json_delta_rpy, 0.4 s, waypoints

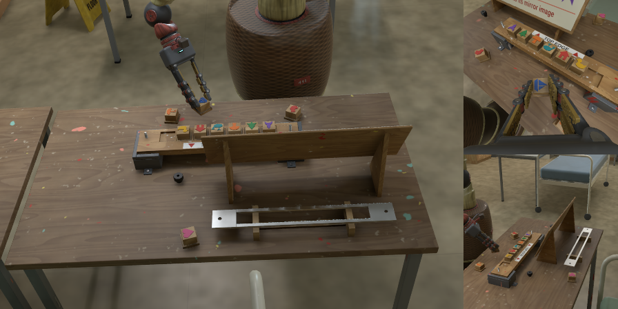R 279 -382 105, 61 19 -77, 30 -95 1, 35. Base. Camera 1591 -682 1160, -69 20 -70, 35 94 -7

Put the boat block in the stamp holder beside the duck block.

{"arm": {"position": {"x": 48.9, "y": -90.0, "z": 47.1}, "rotation": {"roll": 0.3, "pitch": 0.0, "yaw": 31.3}, "grip": 0.18}, "base": {"forward": 0.1, "left": -0.2, "turn_left": 0.0}}
